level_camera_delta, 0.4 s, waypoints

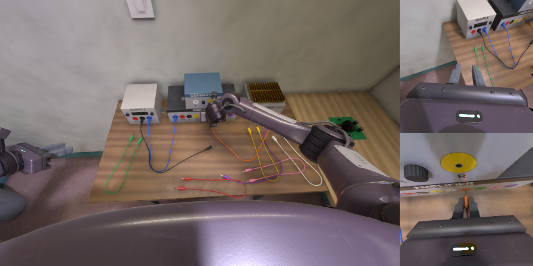R 55 637 472, -2 87 49, 100 0 6, 12. L -472 490 240, 28 70 66, 93 -1 -38, 27. Base. Camera 1476, 0 85 53, 100 0 0

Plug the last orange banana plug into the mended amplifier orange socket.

R500499510502500500488 L501500500 B500500500
